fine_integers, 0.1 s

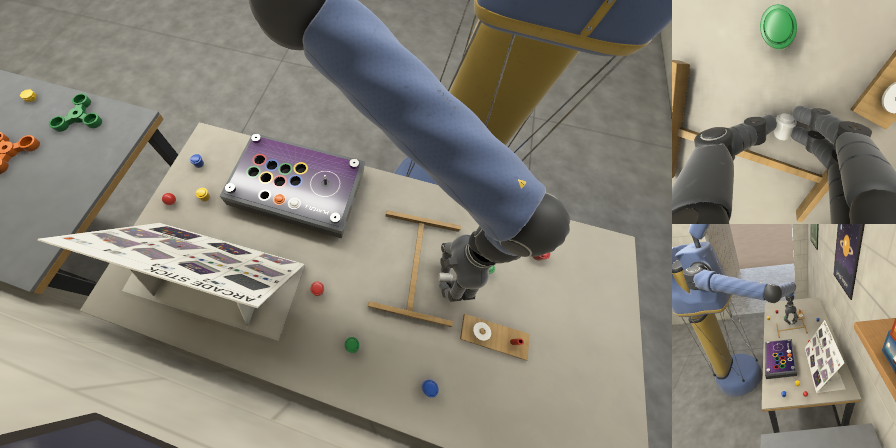R 700 -7 21, 0 0 -100, 87 50 -1, 18, tips 0 -20 175, 15 20 177, -15 20 177. Base. Camera 971 -183 765, -36 -17 -92, -40 92 -1
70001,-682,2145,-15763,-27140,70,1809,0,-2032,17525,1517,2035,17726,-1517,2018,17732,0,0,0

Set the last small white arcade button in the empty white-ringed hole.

70028,-701,2213,-15758,-27135,80,11,0,-1419,17350,1517,1500,17594,-1517,1495,17597,-1,-5,-4
